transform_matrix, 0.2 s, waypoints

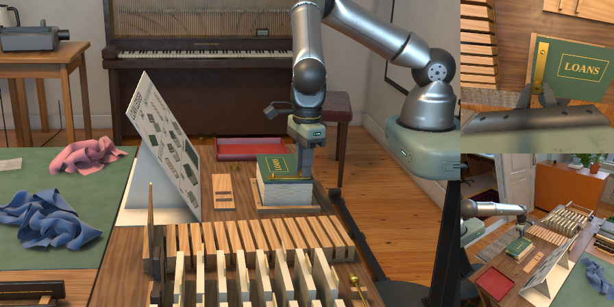R 451 292 100, 0 0 -100, 24 -97 0, 23. Base. Camera 689 1434 575, -5 -93 -35, -100 6 1
matrix: 0.971 0.239 0.002 0.451 0.239 -0.971 -0.004 0.292 0.001 0.004 -1.000 0.100; gripper: 0.023
base: 0.000 0.000 0.000

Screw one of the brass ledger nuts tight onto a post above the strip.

matrix: 0.987 -0.162 0.000 0.450 -0.162 -0.987 -0.003 0.292 0.000 0.003 -1.000 0.100; gripper: 0.000
